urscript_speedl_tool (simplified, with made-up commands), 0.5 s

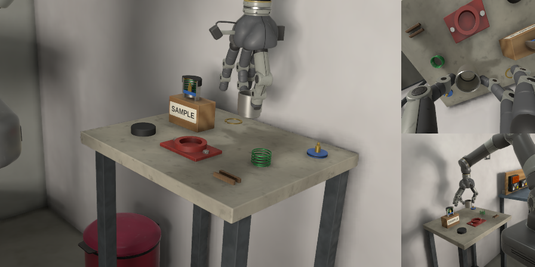R 123 266 1051, 0 100 0, -26 0 96, 50, tips 0 -38 176, 30 100 174, 0 35 178, -30 100 174. Base. Camera 1187, 1 33 95, 100 -4 0

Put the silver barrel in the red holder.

speedl(in_tool([0.176, -0.013, -0.052, -0.01, -0.01, -0.32]), a=5)
rq_move(196)
set_thumb([0.000, 0.000, 0.000])
set_index([0.000, -0.005, 0.002])
set_middle([0.000, 0.000, 0.000])
set_ring([0.000, -0.005, 0.002])
set_base([0.000, 0.000, 0.000])
